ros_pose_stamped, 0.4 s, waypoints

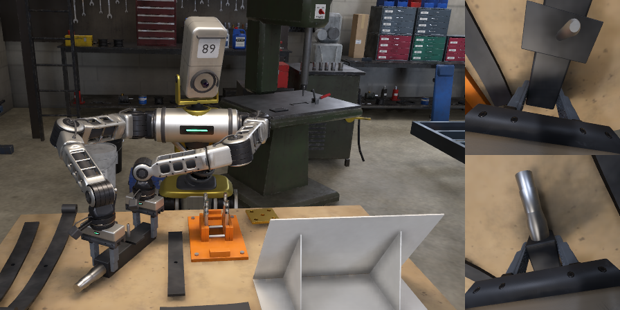R 533 -248 31, 0 0 -100, -45 -89 0, 50. L 354 -157 31, 0 0 -100, -46 -89 0, 50. Base. Camera 1590 1 720, -94 8 -33, 7 100 3
right_pose: {position: {x: 0.5325, y: -0.2478, z: 0.0310}, orientation: {x: 0.973, y: -0.233, z: 0.001, w: 0.002}}
right_gripper: {position: 0.0498}
left_pose: {position: {x: 0.3540, y: -0.1574, z: 0.0310}, orientation: {x: -0.972, y: 0.237, z: 0.000, w: 0.002}}
left_gripper: {position: 0.0497}
base: {forward: 0.0000, left: 0.0000, turn_left: 0.000}

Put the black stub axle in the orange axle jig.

right_pose: {position: {x: 0.5326, y: -0.2472, z: 0.0465}, orientation: {x: 0.972, y: -0.233, z: 0.002, w: 0.001}}
right_gripper: {position: 0.0399}
left_pose: {position: {x: 0.3540, y: -0.1574, z: 0.0465}, orientation: {x: -0.972, y: 0.236, z: 0.000, w: 0.001}}
left_gripper: {position: 0.0399}
